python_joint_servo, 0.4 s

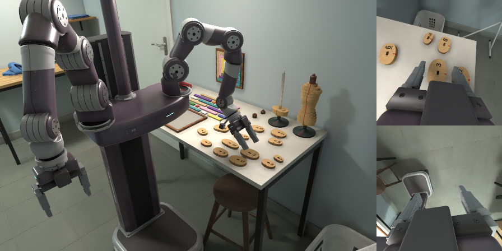R joints 41 14 17 116 0 32 -41, 307 -401 1005, 0 0 -100, 0 -100 0, 94. L joints 56 29 64 98 -45 -50 -13, 328 370 824, 67 3 -74, 4 -100 0, 68. Torso joints 746. Base. Camera 941 -494 1514, -67 56 -49, 66 75 -6
right.servo_j([0.711, 0.253, 0.296, 2.033, 0.000, 0.561, -0.711])
right.gripper.move(0.094)
left.servo_j([0.977, 0.513, 1.125, 1.716, -0.778, -0.878, -0.226])
left.gripper.move(0.068)
torso.move(0.746)
base.move(0.000, 0.000, 0.000)

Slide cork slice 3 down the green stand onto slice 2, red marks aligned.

left.servo_j([0.976, 0.619, 1.138, 1.617, -0.773, -0.890, -0.246])
